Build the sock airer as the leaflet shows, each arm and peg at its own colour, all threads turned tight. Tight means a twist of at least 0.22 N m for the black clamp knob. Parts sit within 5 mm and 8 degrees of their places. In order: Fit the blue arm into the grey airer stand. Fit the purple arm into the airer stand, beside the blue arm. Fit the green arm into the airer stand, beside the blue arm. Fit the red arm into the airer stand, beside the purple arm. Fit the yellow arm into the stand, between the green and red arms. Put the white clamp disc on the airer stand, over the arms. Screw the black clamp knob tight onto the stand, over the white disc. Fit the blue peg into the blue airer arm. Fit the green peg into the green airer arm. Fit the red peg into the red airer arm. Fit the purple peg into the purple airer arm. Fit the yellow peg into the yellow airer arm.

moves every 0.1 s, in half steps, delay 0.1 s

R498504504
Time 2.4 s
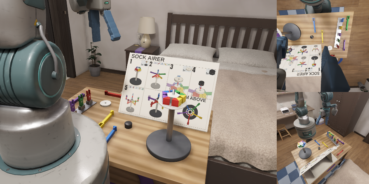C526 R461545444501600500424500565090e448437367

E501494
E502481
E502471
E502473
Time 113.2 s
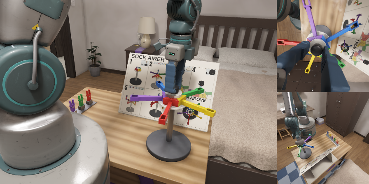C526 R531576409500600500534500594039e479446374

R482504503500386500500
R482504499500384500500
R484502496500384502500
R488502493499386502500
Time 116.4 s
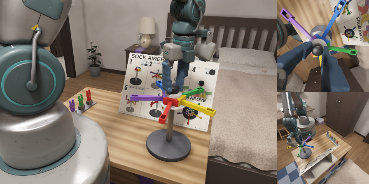C526 R534576406499600500596501527033e481446372

R496504511
hold
hold
hold
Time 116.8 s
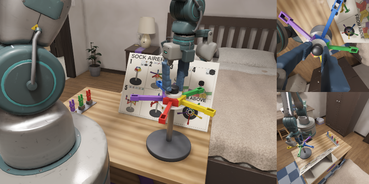C526 R533576407500600500592500539032e481446373

R502504501500512500500
R503506499499526502500
R501506498499534502500
R500504500498532499500
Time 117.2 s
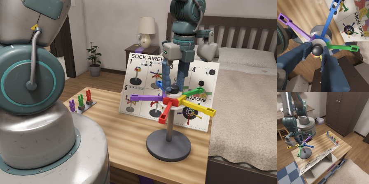C526 R534576406499600500596501530033e481446372

R500504500498530499500
R500504502498528500500
R500506502500520500500
R500506502500514500500
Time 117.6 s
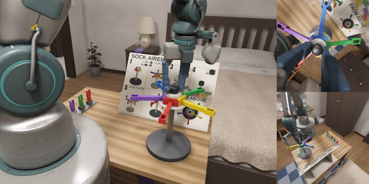C526 R534576405500600500599500511033e481446372

R500506502500510500500
R500506502498508500500
R500506502498508500500
hold
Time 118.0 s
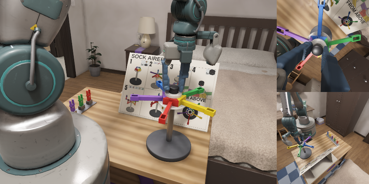C526 R534576405500600500600500506032e481446372

R500506504500504502500
hold
hold
R500506502498516500490
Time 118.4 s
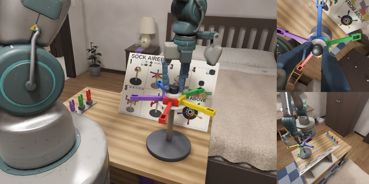C526 R534576405500600501600500503032e481446372

R500506498498530500500
R498506498498536500500
R498506500500534500500
R498506502500528500500
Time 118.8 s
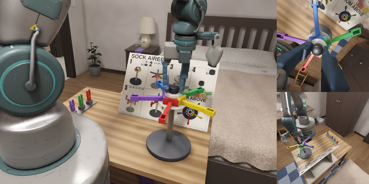C526 R534576404500600500599500486032e481445371

R498506502500522500500
R499506504498514500500
hold
hold
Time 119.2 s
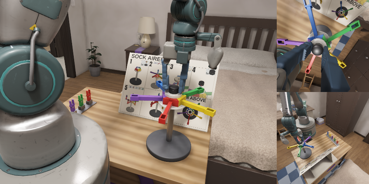C526 R534576404500600500597500475032e481445371

R499504504500500500500
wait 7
R499502504500500500516
hold
hold
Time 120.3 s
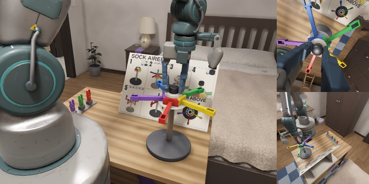C526 R534576404500600500597500475033e480445371

hold
hold
R499496504
R501486504500502500500
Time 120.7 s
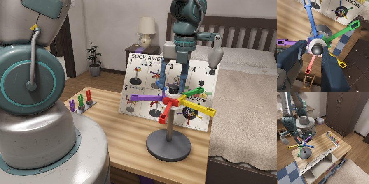C526 R534576404500600500597500475048e480445371

R502470506501504502500
R502454506501502502484
R488446508
R470446511
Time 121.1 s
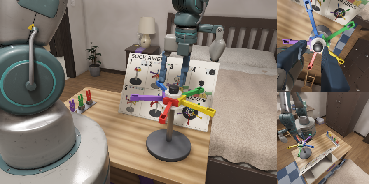C526 R533567404499600501596501473032e476443368

R443466518498498501500
R416498526498494501500
R393528532500484500500
R379544534500472500500
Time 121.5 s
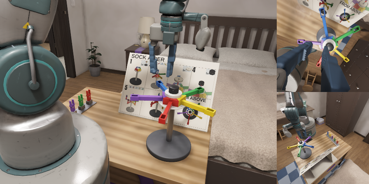C526 R517565408500600500598500478032e466439365

R371550536500460502500
R368552536500452502500
R369552536500446502500
R368552535500444502500
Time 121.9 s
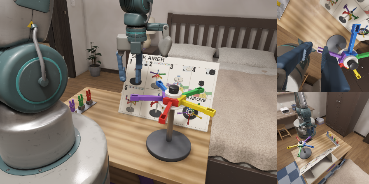C526 R491574415501600500600499509032e459439369

R368552536502444502500
R367552537502444502500
R368552538501442502500
R367552537500442504500
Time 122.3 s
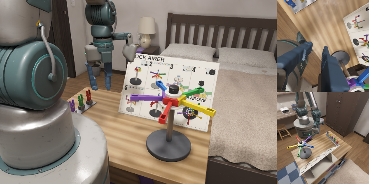C526 R464584422501600500588499547032e452441379

R368552536500444504500
R367552537501444503500
R369552538502446504500
R370550537501450504500
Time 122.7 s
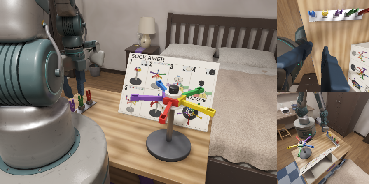C526 R437594429501600499564500577032e440447392

R379548536501462504500
R391542533501474502500
R420544526501486502500
R448550518502492503500
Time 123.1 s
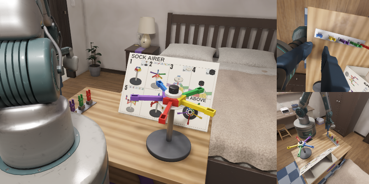C526 R415603434501600500547499588032e426454402

R474548511
R491536509
R498522505
hold
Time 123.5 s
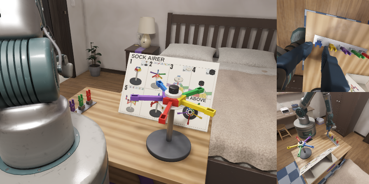C526 R412610435500600501546500589032e423459407

hold
hold
R498514501497500499500
R497524499497498499500
R496536497
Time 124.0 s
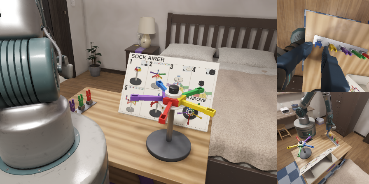C526 R412611435500600500546500589032e422461409

R497540499500498500500
R499538498
R499530503
R500522500
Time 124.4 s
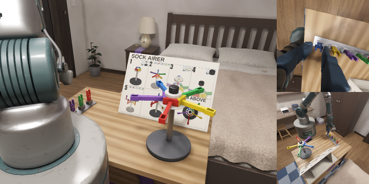C526 R412618434500600500544500590032e420466413

R498514501500500500477
hold
hold
R502504504
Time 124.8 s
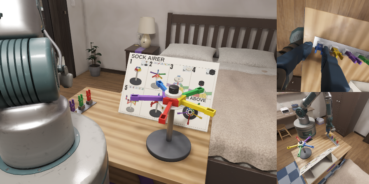C526 R411620434500600500544500590024e420467414

hold
hold
hold
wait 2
R499492503
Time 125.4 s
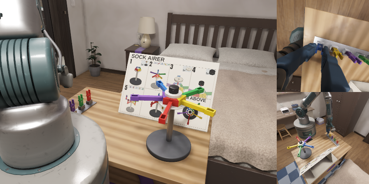C526 R411620434500600500544500590020e420467414

R501478502
R502456504
R509442504
R532438506500498500500
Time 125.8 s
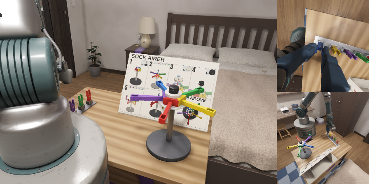C526 R412612434500600500545500590020e423460408

R562444507497496499500
R592448510497490499500
R613450512499484498500
R625450513500476500500
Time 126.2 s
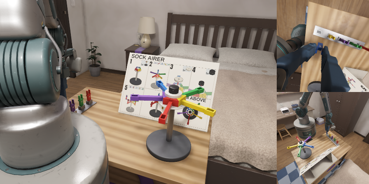C526 R429600435499600500539501592020e436452400

R628448511499472498500
R628448512499470498500
R628448513499468498500
R627448513500468498500
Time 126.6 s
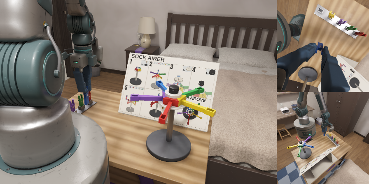C526 R455589436499600500519501598020e450446391

R627446514500468498500
R627446515500468498500
R628446514500468498500
R628446513500470496500
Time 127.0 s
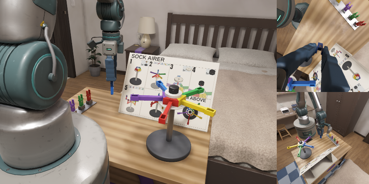C526 R481577438499600500497500600020e459444385

R628446514500470496500
R623450514500472498500
R615454513500478498500
R599460512500486498500
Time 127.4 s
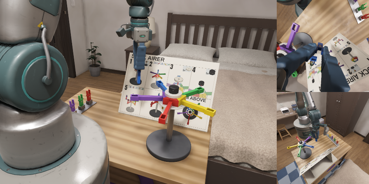C526 R506567439499600500478500598020e467445382

R581468512498492498500
R561486511
R543504509
R525516506
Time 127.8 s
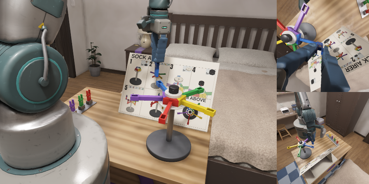C526 R519562440500600499475501597020e472447383

R509520504
R503514505
R499508504
hold
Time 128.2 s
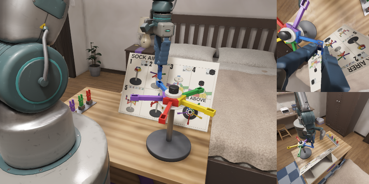C526 R520565440501600499475501597020e474448384

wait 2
R503504503
R503508503502498500500
R504512501502498499500
R502514501
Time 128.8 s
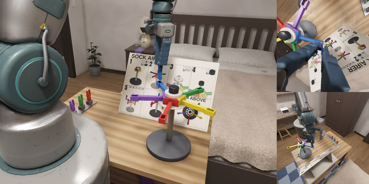C526 R521566440500600500474500597020e474448384

R501514502502500499500
R501512504
R501512504500500500500
R501512504
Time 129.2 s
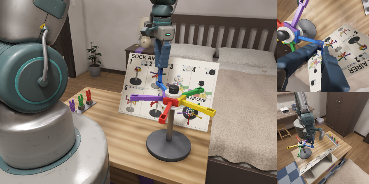C526 R521568439501600502474499597020e474448384

R501514504
R501514504
R501514504
R501514504
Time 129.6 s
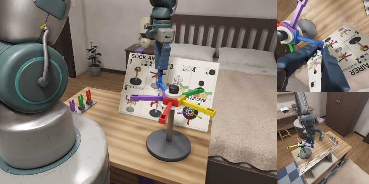C526 R521570439501600501474499597020e475449386

R501514502
R499514502
R499514502
R501514504
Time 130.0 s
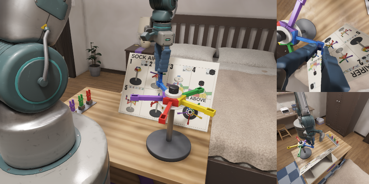C526 R521572439501600501474499597020e476449386

R501514504
R501514504
R501514504
R501514504
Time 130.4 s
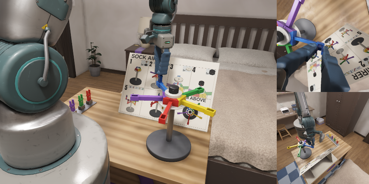C526 R521575439501600501474499597020e477450388

R501514504
R501514502
R501514502
R501514504
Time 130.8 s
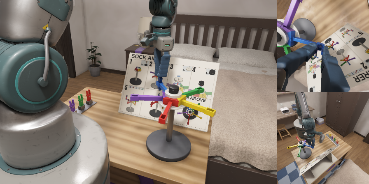C526 R521577439501600501474499597020e478451388

R501514504
R501514504
R501514502
R501514502
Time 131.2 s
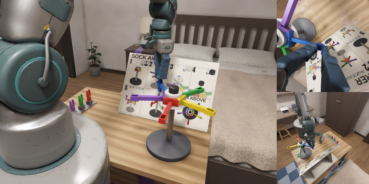C526 R521579439501600501474499597020e478452390

R501512504
hold
hold
hold
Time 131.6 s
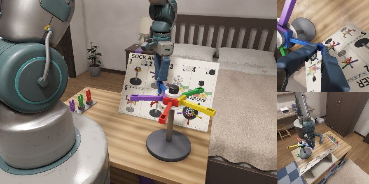C526 R521581439501600501474499597020e479453390

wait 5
R499504504500500500511
hold
hold
R501502502
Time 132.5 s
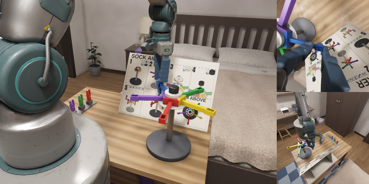C526 R521581439501600501474499597031e479453390

R501496504
R500486506
R500472506
R498460506
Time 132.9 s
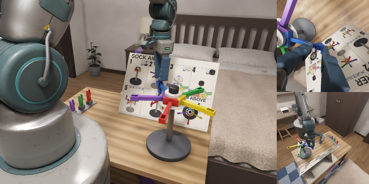C526 R521578440501600501474499597031e478451389

R490460508500500500490
R474470514
R449494522500496500500
R421518531498488499500
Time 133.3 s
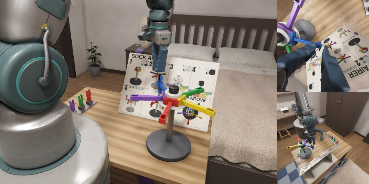C526 R516571442502600502473499596021e473448386

R398540540498478501500
R382550546499468502500
R375552547499462502500
R370552545499458502500
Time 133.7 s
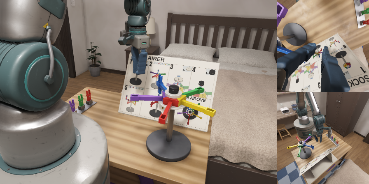C526 R493579450502600501455500589021e465450394

R370552548499458502500
R371554548501458503500
R372554549500458503500
R370552548500456503500
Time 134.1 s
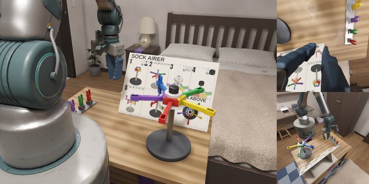C526 R467590459501600500431501572021e455455404

R369552549500458503500
R373552549500460503500
R381550546500466503500
R393544542501476502500
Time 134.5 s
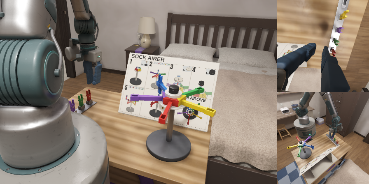C526 R441600468501600499414501550021e442463415

R418544534501486502500
R447548524
R474548515501498502500
R491538509
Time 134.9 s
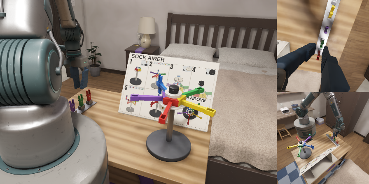C526 R429608472501600500410501544021e435470421

R498524505
hold
hold
hold
